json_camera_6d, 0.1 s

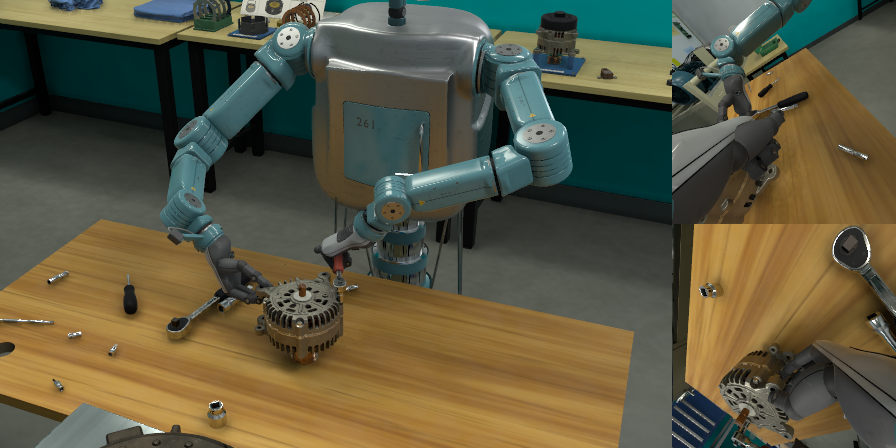R -135 119 1498, 87 22 -44, 2 88 48, 7, tips 19 38 123, 22 67 126, 4 53 121. L 17 106 1577, 9 80 60, 99 -4 -10, 0, tips 54 -100 78, 24 -43 57, 5 -40 53. Base. Camera 958, -1 -87 -48
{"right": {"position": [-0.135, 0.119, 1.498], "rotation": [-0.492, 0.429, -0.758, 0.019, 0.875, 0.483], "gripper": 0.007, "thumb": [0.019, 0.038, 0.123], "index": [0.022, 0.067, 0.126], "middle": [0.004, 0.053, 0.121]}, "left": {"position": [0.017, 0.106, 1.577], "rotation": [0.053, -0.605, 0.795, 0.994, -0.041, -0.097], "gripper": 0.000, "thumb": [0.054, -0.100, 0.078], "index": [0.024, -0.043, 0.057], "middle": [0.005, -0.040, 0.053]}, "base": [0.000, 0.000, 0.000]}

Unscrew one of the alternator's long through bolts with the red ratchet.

{"right": {"position": [-0.134, 0.122, 1.501], "rotation": [-0.490, 0.434, -0.756, 0.020, 0.872, 0.488], "gripper": 0.000, "thumb": [0.023, 0.068, 0.107], "index": [0.020, 0.047, 0.120], "middle": [0.004, 0.053, 0.122]}, "left": {"position": [0.058, 0.113, 1.566], "rotation": [0.392, -0.578, 0.716, 0.909, 0.124, -0.397], "gripper": 0.000, "thumb": [0.054, -0.100, 0.078], "index": [0.023, -0.048, 0.055], "middle": [0.005, -0.046, 0.052]}, "base": [0.000, 0.000, 0.000]}
